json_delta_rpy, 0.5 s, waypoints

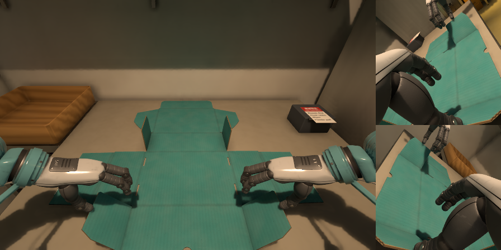R 408 -171 98, 8 23 -97, 32 92 25, 70, tips 17 5 124, 21 91 125, 4 91 125. L 404 175 98, 8 -23 -97, -33 91 -24, 70, tips 17 -5 124, 21 -91 125, 4 -91 125. Base. Head 0 36. Camera 183 0 450, 81 0 -58, 0 -100 0

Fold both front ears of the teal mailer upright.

{"right": {"position": {"x": -0.6, "y": -36.3, "z": -62.9}, "rotation": {"roll": 0.8, "pitch": -0.1, "yaw": -0.2}, "grip": 0.75, "thumb": {"thumb_x": -1.4, "thumb_y": -1.8, "thumb_z": 0.3}, "index": {"index_x": 0.0, "index_y": 0.2, "index_z": 0.8}, "middle": {"middle_x": 0.0, "middle_y": -0.2, "middle_z": 0.0}}, "left": {"position": {"x": -0.7, "y": 37.1, "z": -62.7}, "rotation": {"roll": -0.7, "pitch": -0.1, "yaw": 0.2}, "grip": 0.75, "thumb": {"thumb_x": -1.3, "thumb_y": 1.9, "thumb_z": -0.2}, "index": {"index_x": 0.0, "index_y": -0.2, "index_z": 0.8}, "middle": {"middle_x": 0.0, "middle_y": 0.2, "middle_z": 0.0}}, "base": {"forward": 0.0, "left": -0.2, "turn_left": 0.0}, "head": {"pan": 0.0, "tilt": 0.1}}
